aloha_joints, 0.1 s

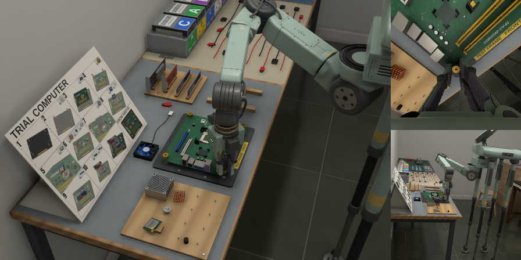R joints 27 110 -88 126 -73 80 143, 526 237 36, 0 0 -100, -71 -71 0, 15. Torso joints 600. Base. Camera 302 1089 936, 26 -71 -65, -94 -33 -1
[0.468, 1.912, -1.532, 2.203, -1.271, 1.398, 2.500, 0.12, 0.600, 0.000, 0.000, 0.000]

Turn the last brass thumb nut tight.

[0.464, 1.960, -1.555, 2.200, -1.243, 1.363, 2.810, 0.00, 0.600, 0.000, 0.000, 0.000]
